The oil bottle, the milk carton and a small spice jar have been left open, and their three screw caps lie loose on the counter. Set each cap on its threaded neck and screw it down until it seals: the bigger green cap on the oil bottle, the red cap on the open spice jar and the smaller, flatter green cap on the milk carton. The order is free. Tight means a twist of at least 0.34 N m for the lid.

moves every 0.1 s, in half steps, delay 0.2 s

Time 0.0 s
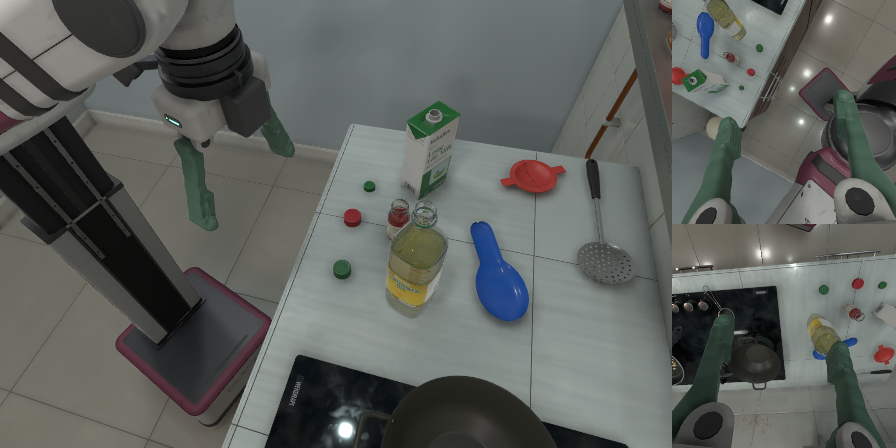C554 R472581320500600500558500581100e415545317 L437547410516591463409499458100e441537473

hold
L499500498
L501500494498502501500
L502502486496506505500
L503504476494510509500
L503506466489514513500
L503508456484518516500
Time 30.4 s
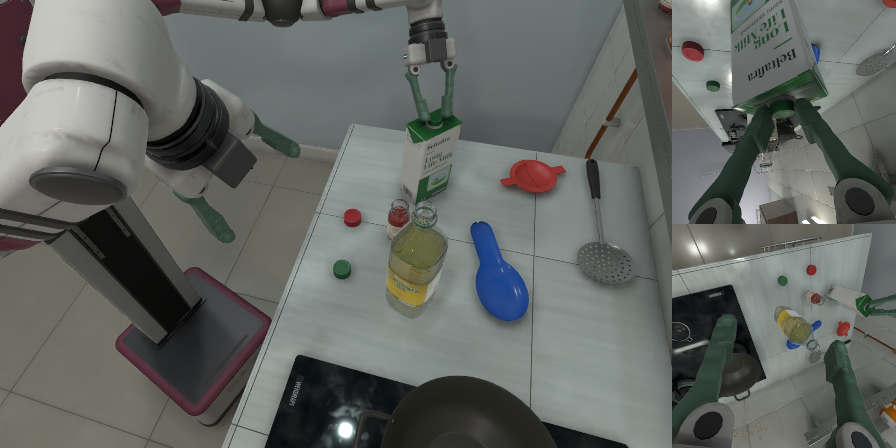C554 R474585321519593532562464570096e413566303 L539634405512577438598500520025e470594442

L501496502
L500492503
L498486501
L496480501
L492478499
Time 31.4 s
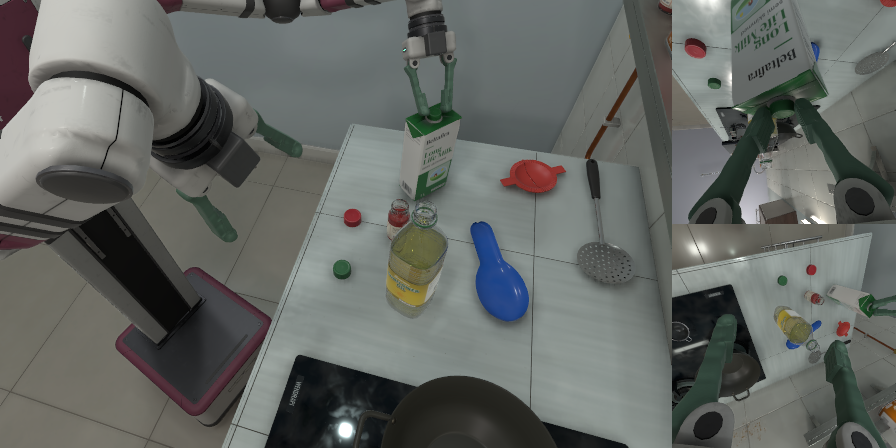C554 R474585321518593531562464570096e413566303 L539631406512578438598500520025e469593444

hold
hold
L494490499
L493488497
hold
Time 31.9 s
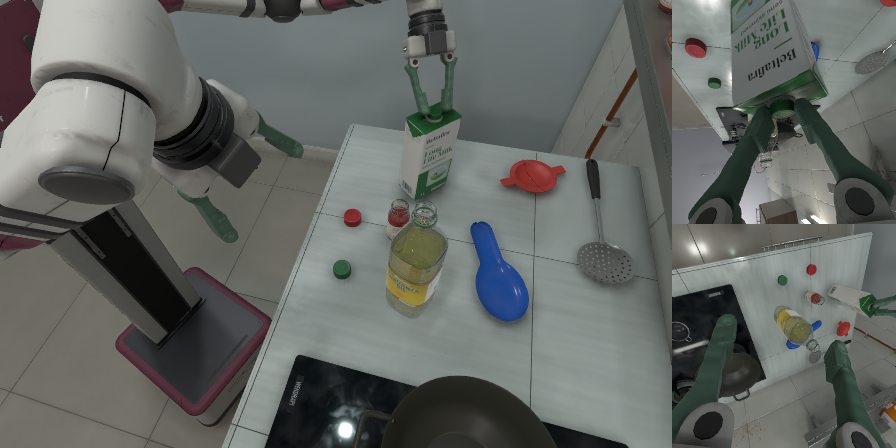C554 R475586321518593531562464570096e413566303 L539631406512578438598500520025e469593444

hold
L496494501
hold
hold
hold
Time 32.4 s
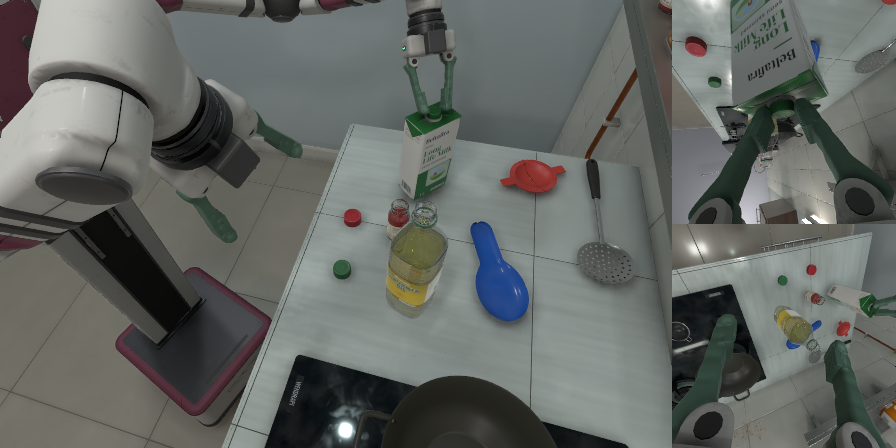C554 R475586321518593531562464570096e413566303 L538631405512578438598500520025e469593445

R497514500509506496500 L482478498500506500500
R501532502520514493500 L465464496502512499500
R503546500527520493500 L443462489500520500500
R501550502533524494500 L423466481499528498500
R502552503535526494500 L405472474498536501500
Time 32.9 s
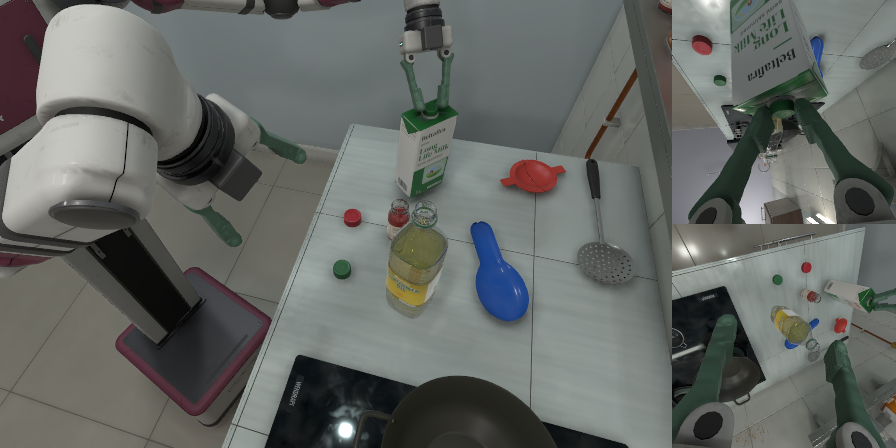C554 R476590322524589539565456562096e411576301 L534627405509578438599499514025e467592451

R502554503535526494500 L394478468498538501500
R502554503536528496500 L395484457498538501500
R501552504539528499500 L402488445498534501500
R501552504540528501500 L418492426500524503500
R502552503543528501500 L434496412498516501500
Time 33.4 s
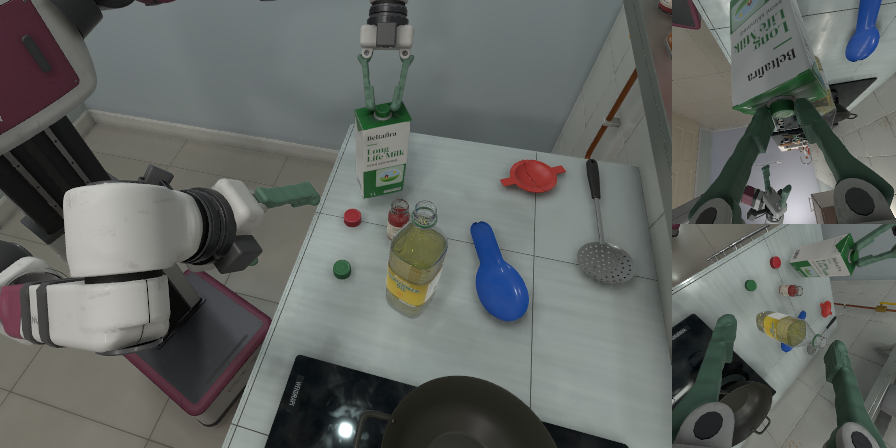C554 R477605323540571558574438525096e403597299 L508622396489578439598499482025e461591460

R501552504545530505500 L452494399497504500500
R498552504546530509500 L466492394498492501500
R498552504547528511500 L476492394498480501500
R497552507551528513500 L481492401497472500500
R494552509555528515500 L485494410499468498500
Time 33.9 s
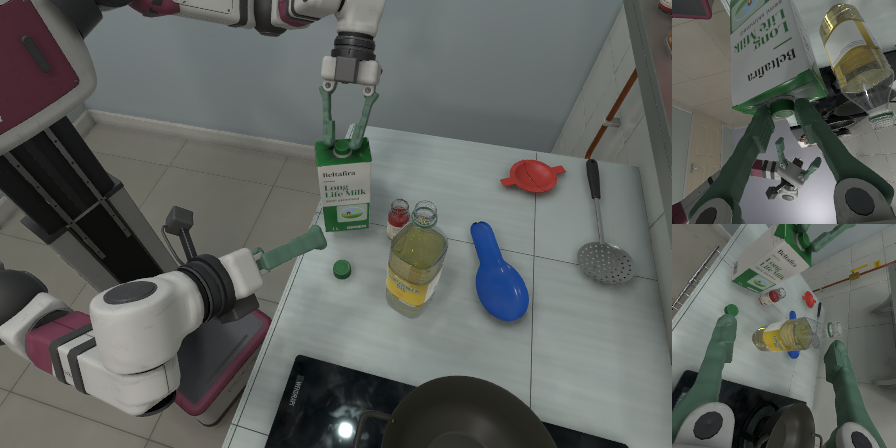C554 R478620324555546570578442477096e393614303 L494622370485578439597501477025e462609441

R493552507557526518500 L487496420499464498500
R493552507557524521500 L486496429499462498500
R493548507555522522500 L487498438499462498500
R493538507547516518500 L486500446500460500500
R497528510534512513500 L485502452498460501500
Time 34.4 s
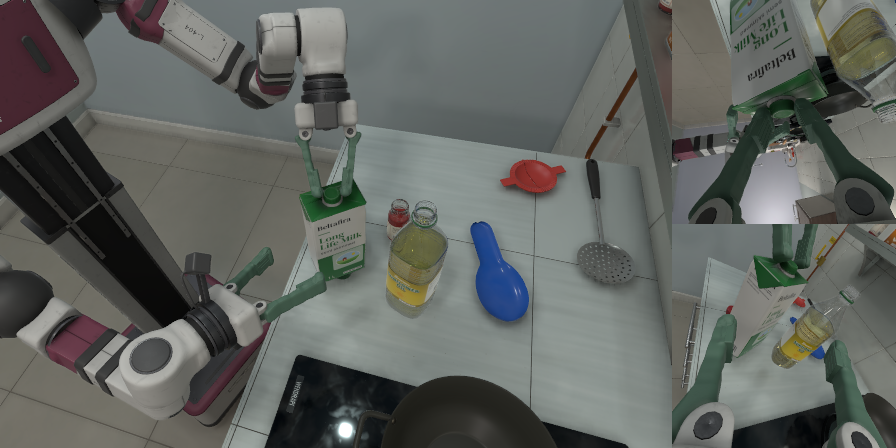C554 R478634326566521572575475439096e386623309 L491622348504578437600500507025e455622414

R510514520516506506500 L485502462500466500500
R526504533504502502500 L489502474502474499500
R543500546 L492500489500486500500
R552500552500500500463 L497496500499496498500
R544500547
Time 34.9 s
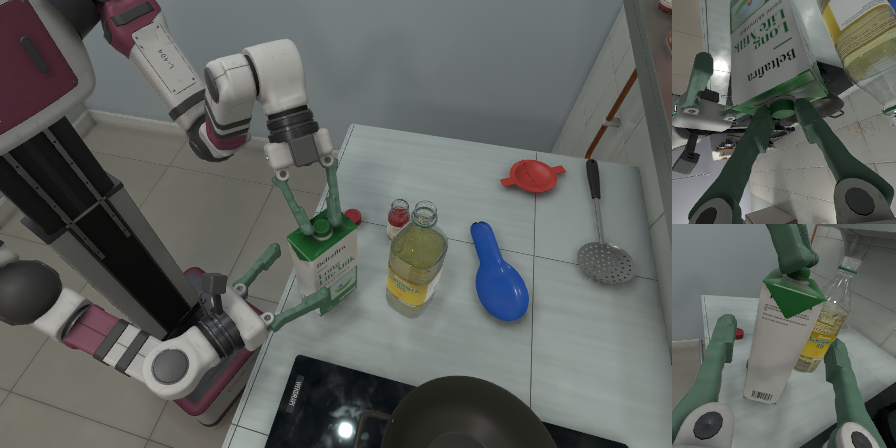C554 R481640331571508570570500428096e390623316 L487624335525578443592500540025e437626387

R530502535
R513500515
R500498503 L494494499
hold
hold
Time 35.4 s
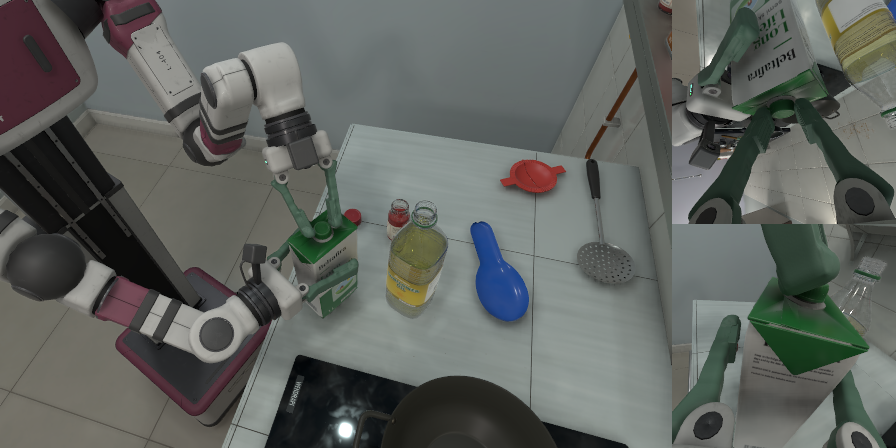C554 R491641340571508570570501429085e397617319 L488624336526578443591500541025e436626387

R498498501
hold
hold
hold
hold
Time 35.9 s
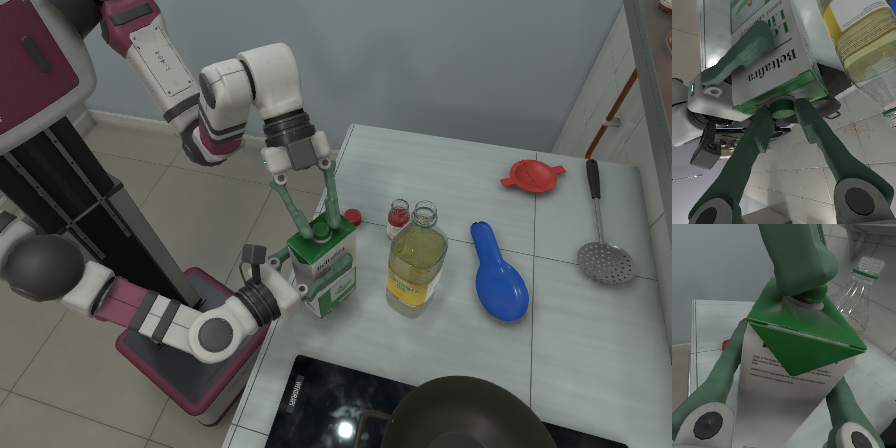C554 R490641340571509570570501428060e397617319 L488624336525578443591500541025e436626387

L497494502499510498500
L497494502500518500500
L497496502500520500500
R497498502497498500500 L497494502499518498500
L496494501499514498500
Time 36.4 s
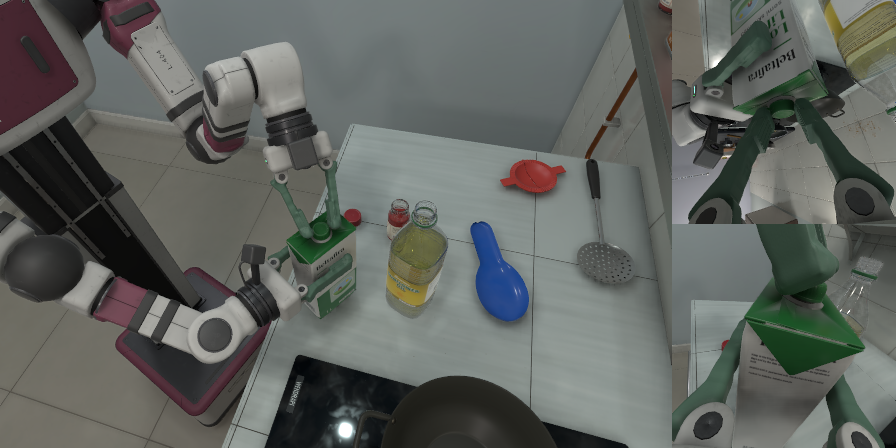C554 R490641340572508569569501428060e397617319 L488624336522578441593500536025e439626389

L496494501500510500500
L494494502500508500500
L496494501500508500500
hold
hold
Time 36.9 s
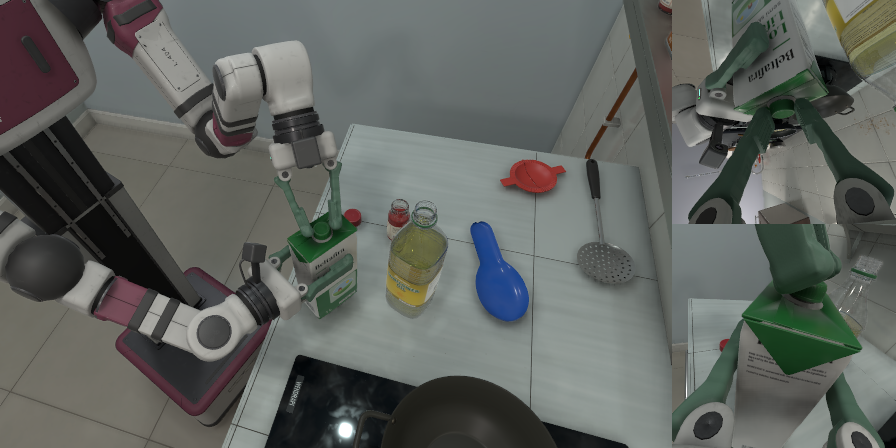C554 R491641340573509568568500427061e396618319 L488624336518578440596500529025e441626391

hold
hold
L494494502
hold
hold
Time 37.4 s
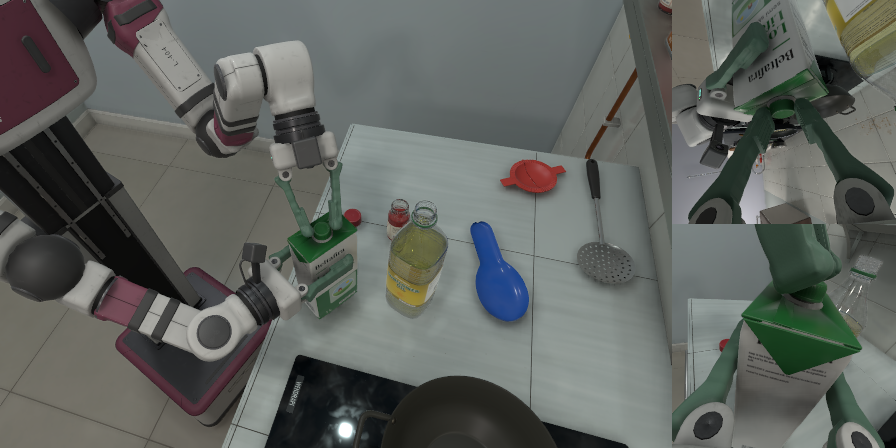C554 R491641340573509568568500427061e396618319 L488624336518578440596500528025e441626391

R495496503500494500535 L496496501500506500500
hold
hold
hold
R496498501500498500500 L498494504
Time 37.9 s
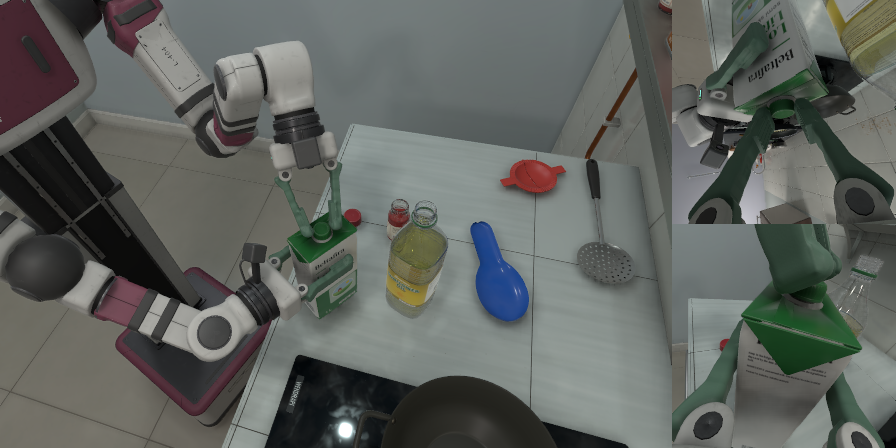C554 R491641340573509568568500427061e396618319 L488624336518578440596500528025e441626391

L498494504499498498500
L497494502499496498500
hold
hold
hold
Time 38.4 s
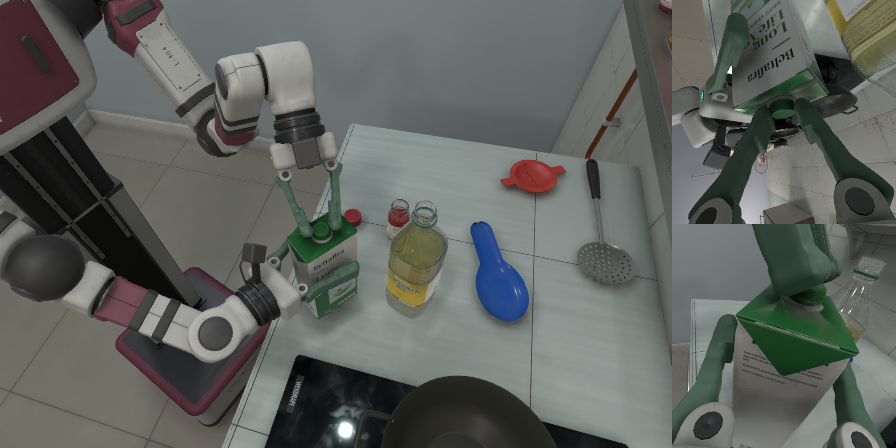C554 R490641340572509569570500428096e397617319 L487625336517578439596500527025e441626391

hold
hold
hold
R496496501
R494496502 L497494502500498500500
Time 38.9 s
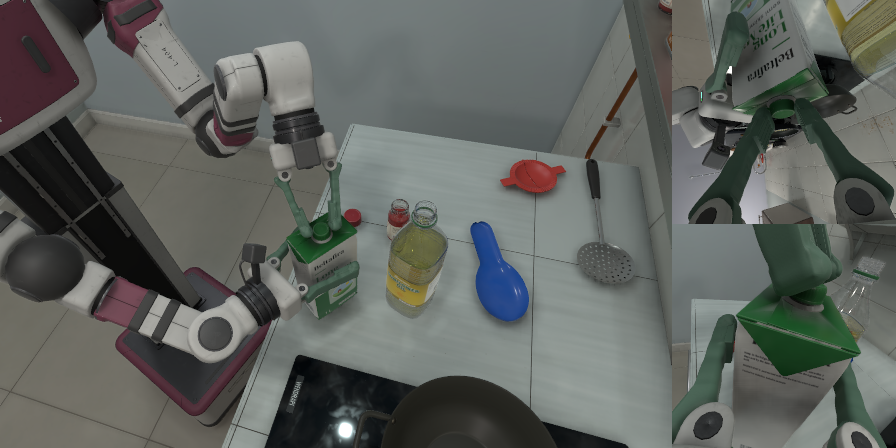C554 R490641340571509569570500428096e397617319 L488625336517578439596500527025e441626391

hold
hold
hold
R478496484 L499492513497504500500
R458494461 L503488525500510500500
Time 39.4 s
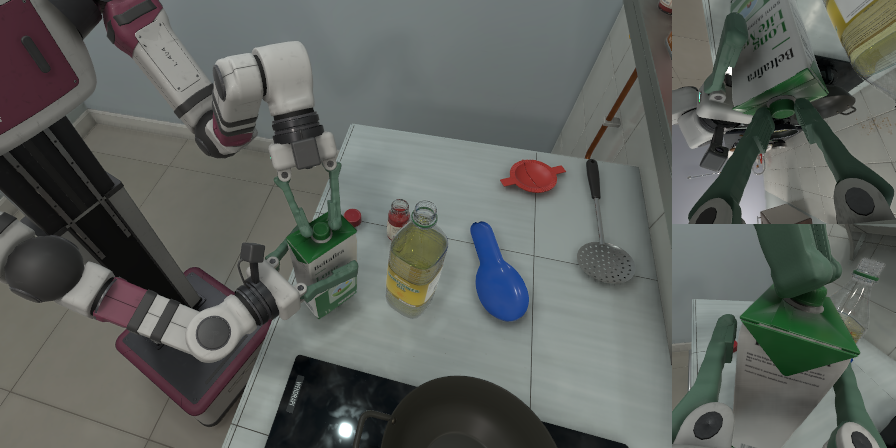C554 R490641340571509569570500428096e396618319 L487624336518578440596500528025e441626391

R434492439 L507486544502514499500
R418490426 L510484559499518498500
R411492421 L512488575499520498500
R415492426 L512488585500520500500
R431494441 L514492591500516500500
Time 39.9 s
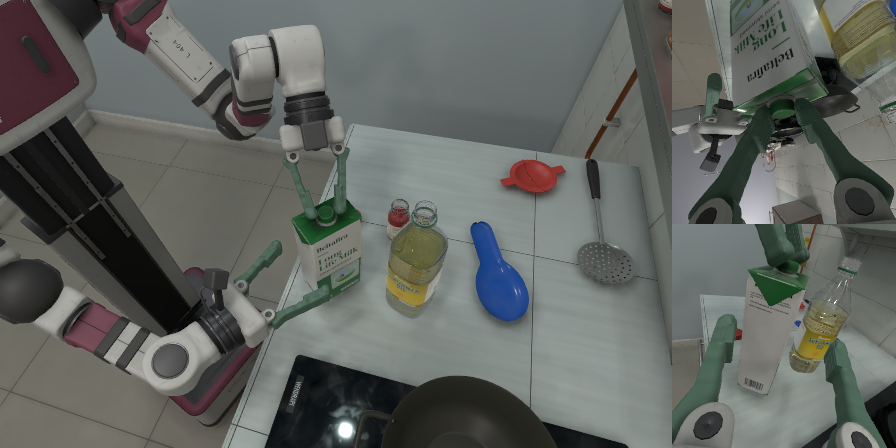C554 R475639325572510569569500428096e380629312 L490623346510578438599499516025e453624412

R452496460 L513492594498514501500
R476498480 L514494596498512501500
R491498494 L518494598500508500500
L524494603
L533494604500498500500
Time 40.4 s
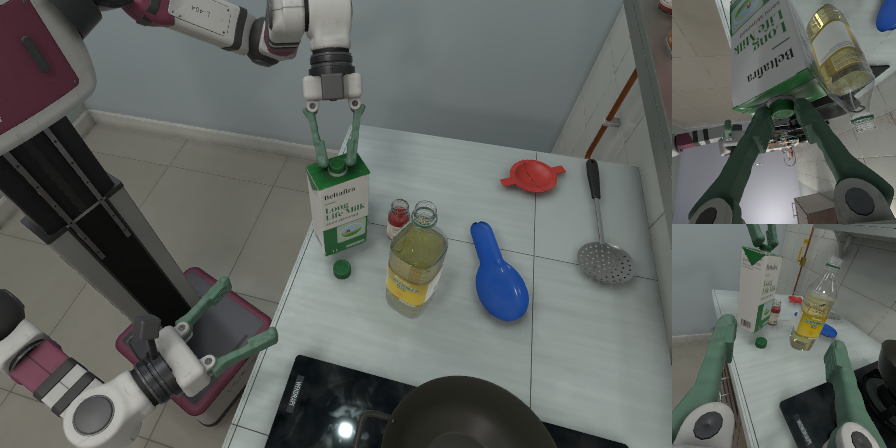C554 R462639313572509569570500428096e372631307 L494622368501577437600500503025e459611445

L554488599502490499500
L577484587502482499500
L596488572500478497500
L605496558499476498500
L601512546499476498500
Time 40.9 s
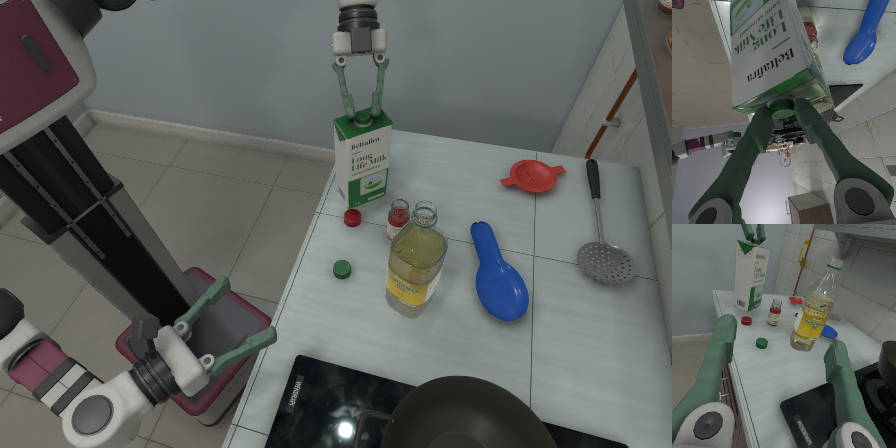C554 R461639314571509569570500428096e372631307 L510621397506578437600501510025e457586467

L589526532502476499500
L567532521502480499500
R496498501 L545532512500484500500
L527526507500488500500
L517518503502492499500
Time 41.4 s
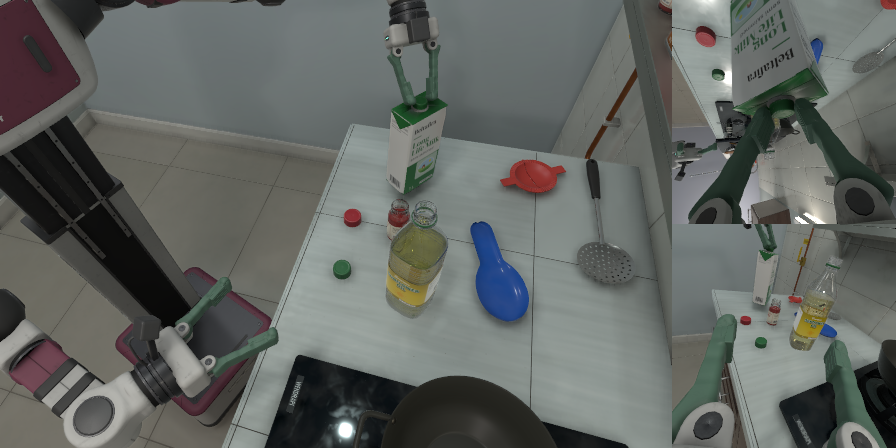C554 R462639313572509569569500428096e372631307 L533627407517578439596500528025e463593456

L510512500
L506508501500496500500
L504506502
L504508502499496498523
hold
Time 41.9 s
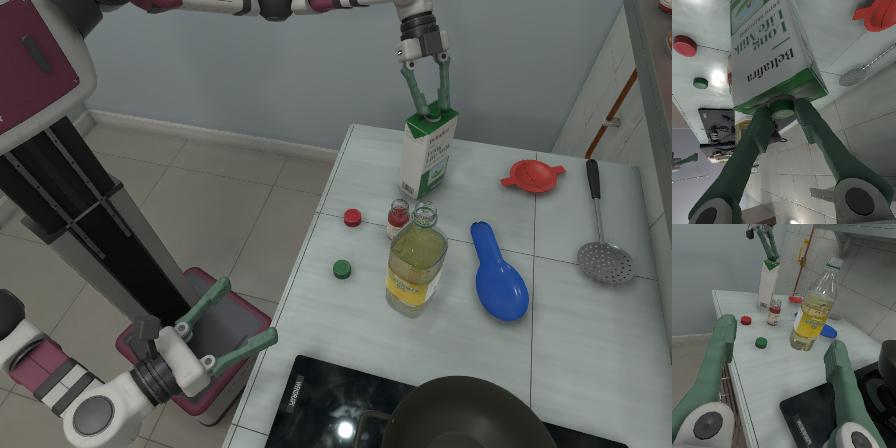C554 R462639314571509569570500428096e372631307 L539633408521578441594500535025e465596450

hold
L501502502
hold
hold
hold
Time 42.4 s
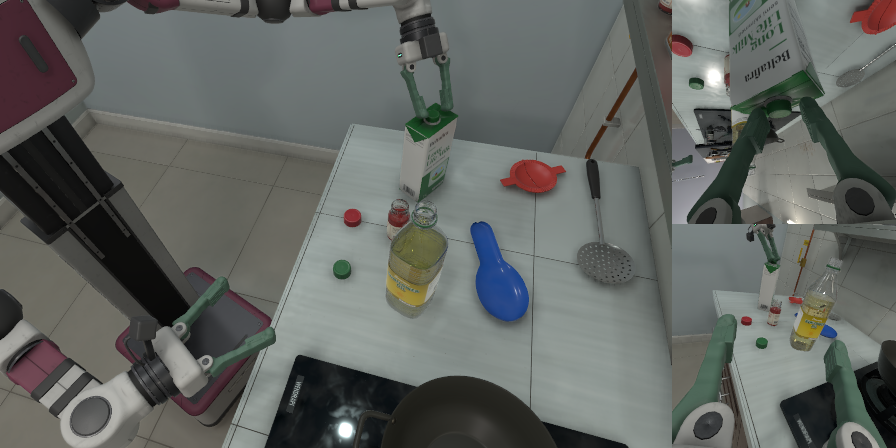C554 R461639313571509569570500428096e372631307 L540634408523577441593500536040e465597450

hold
hold
hold
R502500499 L503502500
R503502498 L504502499
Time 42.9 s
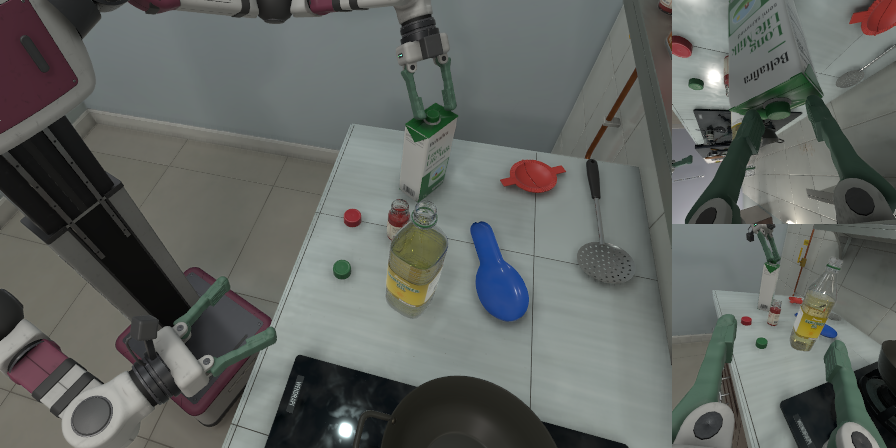C554 R461639313571509569570500428096e372631307 L540634409523577441593500536048e465597450

hold
R499500498
hold
hold
L493490500509490499513
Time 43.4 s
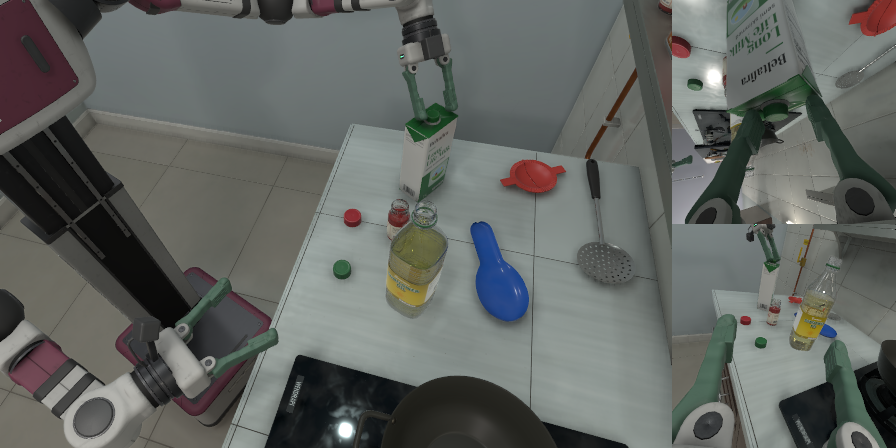C554 R462639313571509569570500428096e372630307 L540635408523577441593500536048e466597449

L487482499519480496500
L478484501525468494500
L467490502526458491500
L453500499519446489500
L440512496510436490500
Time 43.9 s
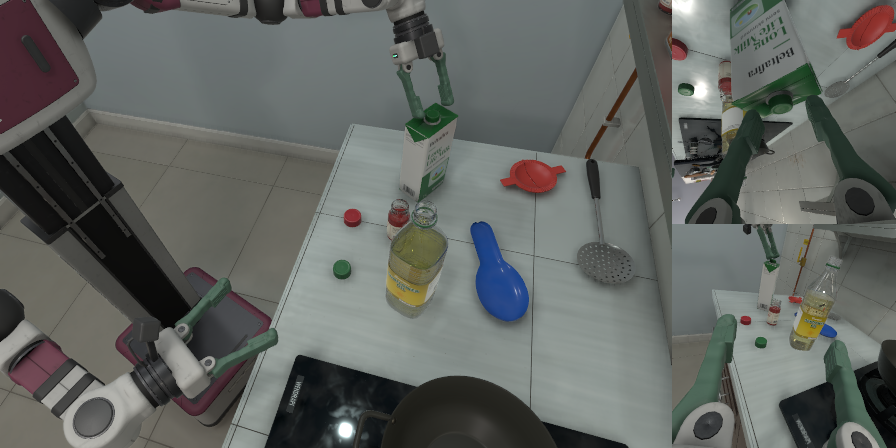C554 R462639313571509569570500428096e372630307 L538632409533583455587492549048e462599453

L431532486494428495500
L425554475477424499500
L430574461467426509500
L436588448462432520500
L438596441461436528500
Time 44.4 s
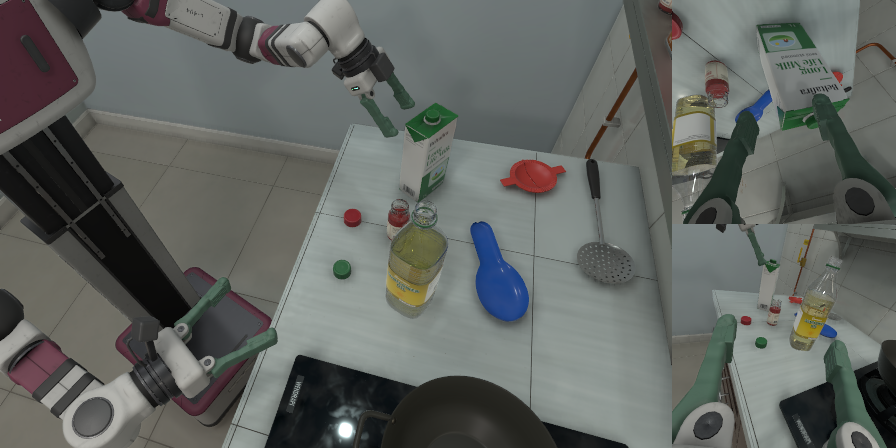C554 R462639313571509569570500428096e372630307 L519640405556581486536492593061e443626444

L440594440466440534500
L444586446472444537500
L449574453481450536500
L461554466491464529500
L474534477494478519500
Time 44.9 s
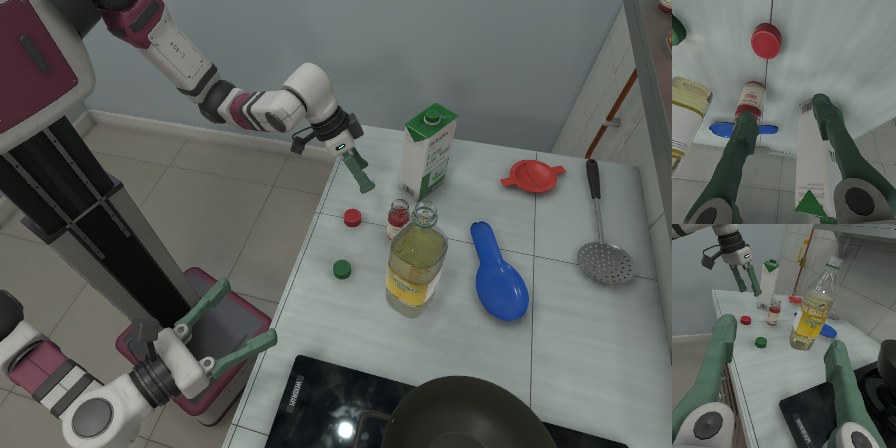C554 R462639313572509569570500428096e372630307 L504662391542590487481522596061e432637425

L487518489497488510500
L496504498
hold
hold
L500500500
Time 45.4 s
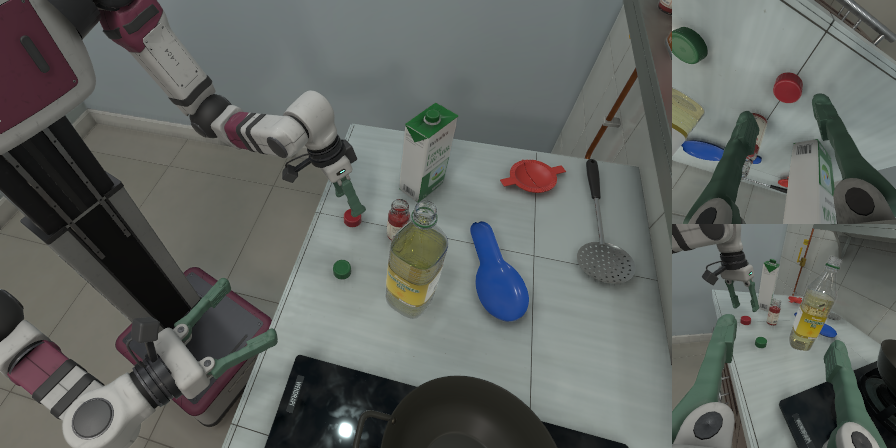C554 R462639313572509569570500428096e372630307 L498671386529595490458522588061e430637417

hold
L500504500502500506500
L502510499505500514500
L503518498508500521500
L502528499509500530500
L502534499510500532500
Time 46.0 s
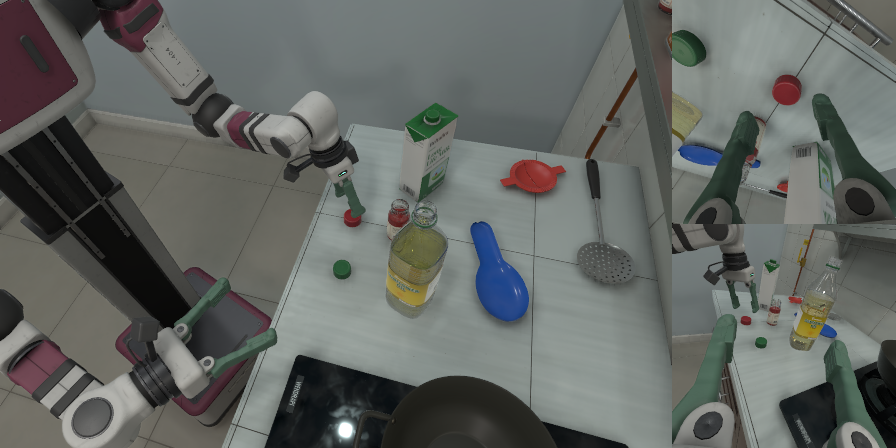C554 R461639313571509569570500428096e372630307 L498672386525596491458519589061e432637417

L502540499509500526500
L500538500506500515460
L499528498503500508460
L499516498501500502460
L498506501500500500460
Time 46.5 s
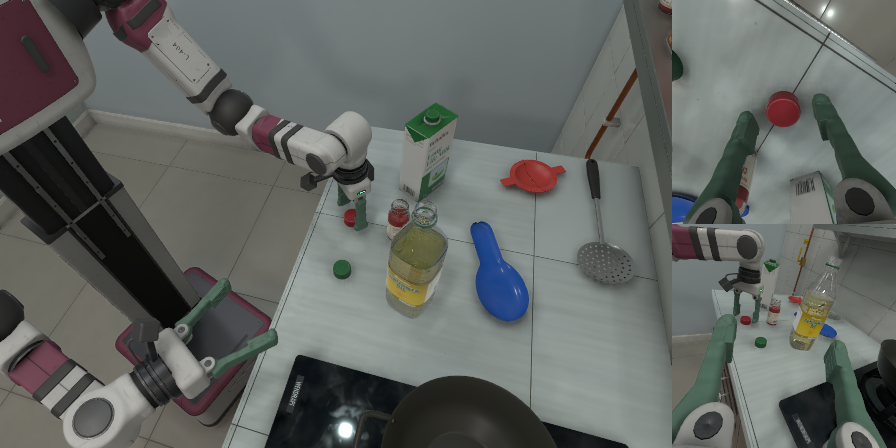C554 R462639313572509569570500428096e372630307 L499683385500600500455500589061e443631411

L498502501499500498460
L500500500499500498460
L500500500500500500490
L500500500500500500490
L500500500500500500490
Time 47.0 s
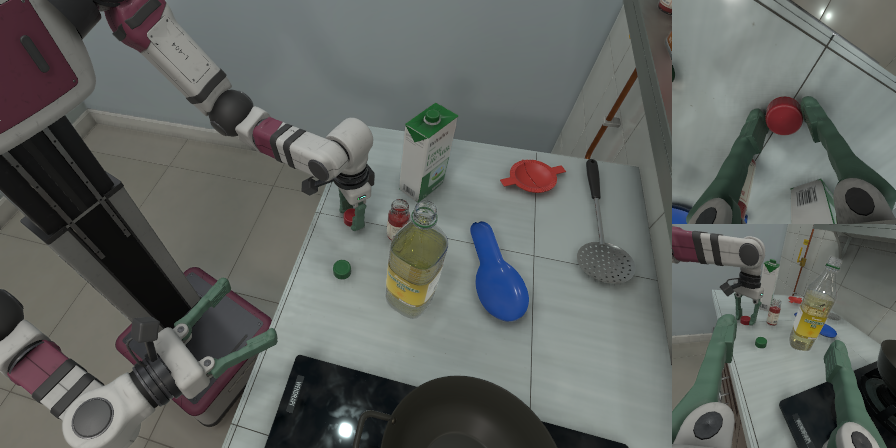C554 R462639313571509569570500428096e372630307 L498684385500600500455500589038e442631411

hold
hold
L507488500495490489500
L516472501489478478500
L524454503484466467500
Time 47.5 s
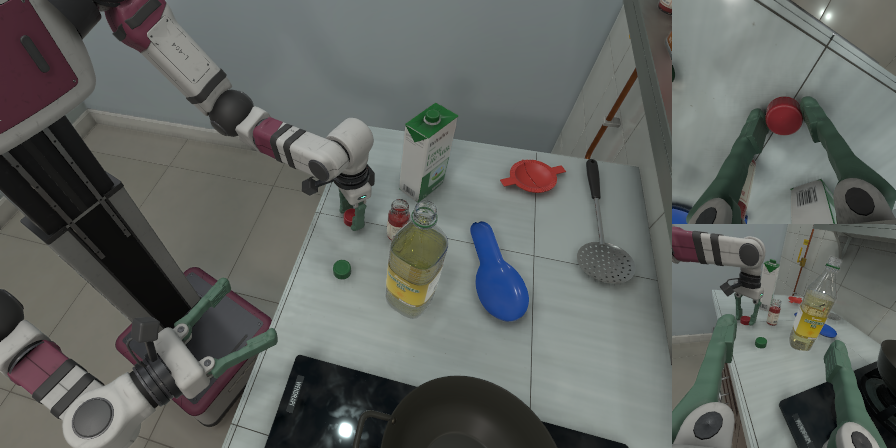C554 R462639313571509569570500428096e372630307 L499684385500600500455500589037e443631411

L531440505478454462500
L539424506469438463500
L550410504463426472500
L555412495466424490500
L557426484471430508500
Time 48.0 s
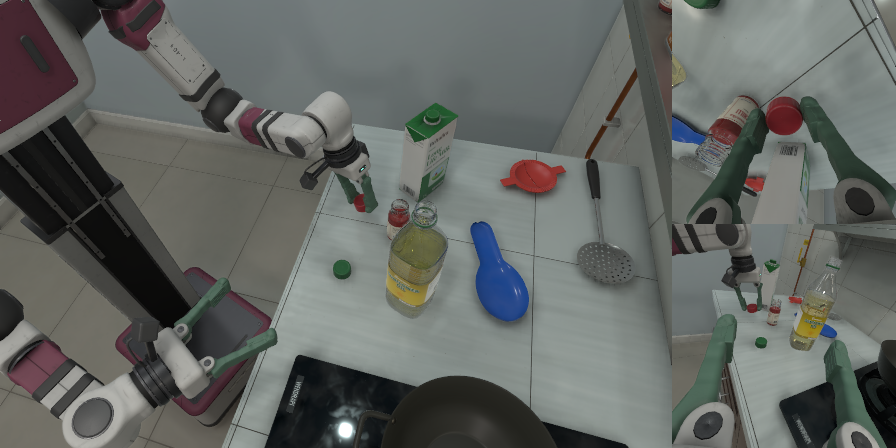C554 R461639313571509569570500428096e372630307 L506670386531594488430532564037e436635419

L548450478479446515500
L532474482488462514500
L515488490495480506500
hold
L497498502500500500500
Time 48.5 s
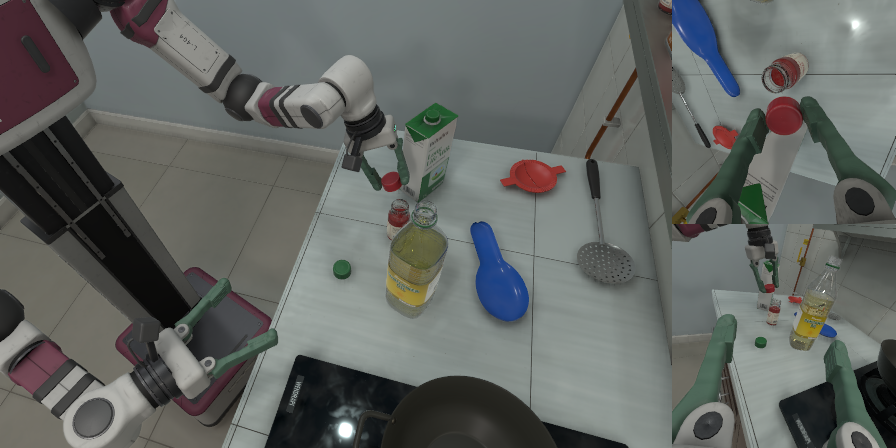C554 R462639313572509569570500428096e372630307 L519653383536592487407537507037e449627417

L498500501
hold
L502502496
L503508480
L504514468
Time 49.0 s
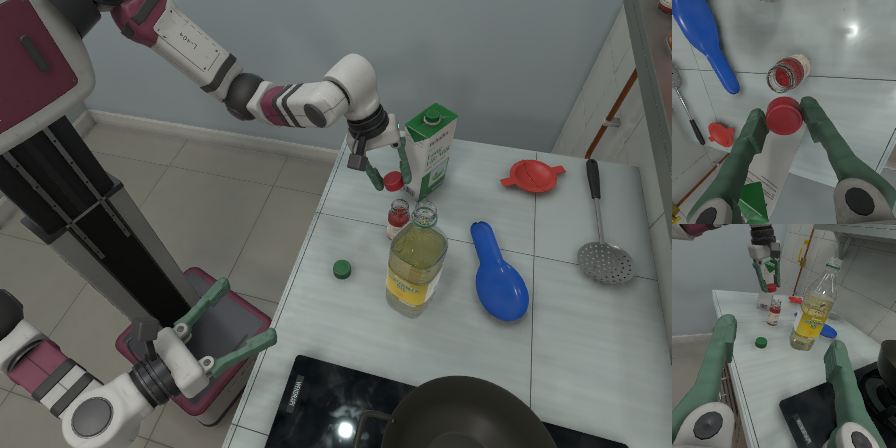C554 R462639313571509569570500428096e372630307 L519653382535593487407536504037e450626416

L504522468500500500500
L504530475
L502522486
L502512496
L506506501501500504500
